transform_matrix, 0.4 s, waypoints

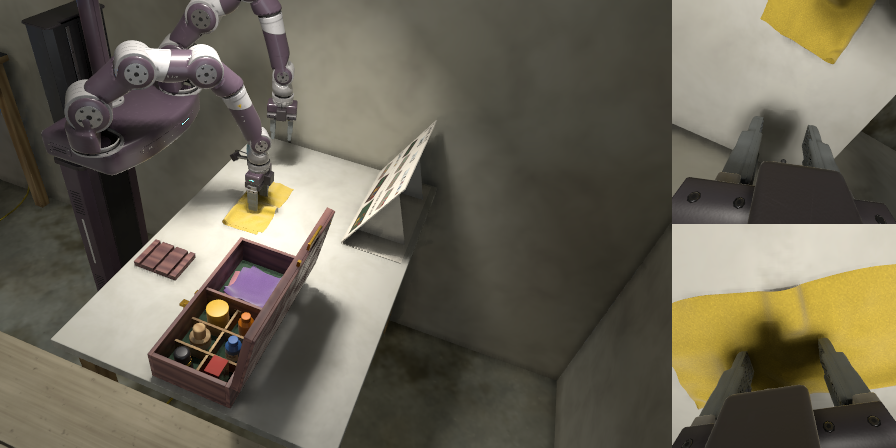R 390 88 22, 0 0 -100, 4 -100 0, 72. L 366 300 142, 0 0 -100, -94 -34 0, 44. Base. Camera 972 -1059 1060, -20 73 -66, 93 35 11
right matrix: 0.999 0.043 0.004 0.390 0.043 -0.999 0.000 0.088 0.004 0.000 -1.000 0.022; gripper: 0.072
left matrix: 0.342 -0.940 0.003 0.366 -0.940 -0.342 0.000 0.300 0.001 -0.003 -1.000 0.142; gripper: 0.044
base: 0.000 0.000 0.000

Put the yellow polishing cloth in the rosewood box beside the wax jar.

right matrix: 0.999 0.043 0.004 0.390 0.043 -0.999 0.001 0.088 0.004 -0.001 -1.000 0.022; gripper: 0.064
left matrix: 0.342 -0.940 0.003 0.365 -0.940 -0.342 -0.001 0.300 0.002 -0.003 -1.000 0.142
